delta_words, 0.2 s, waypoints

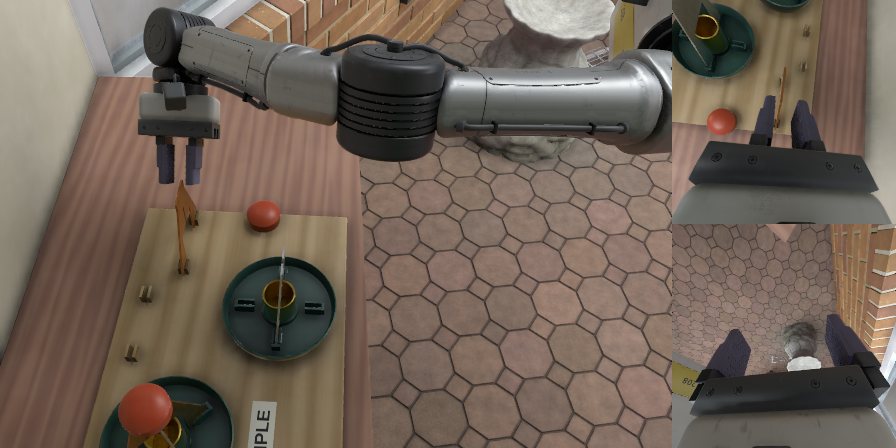R 131 459 887, -3 100 -2, -73 -1 68, 94. L -184 594 498, -2 67 -74, -100 0 3, 23. Base. Camera 1496, 3 81 58, 100 -4 0

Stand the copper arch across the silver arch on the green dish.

R right 0 L down 27 near 5 B500500500
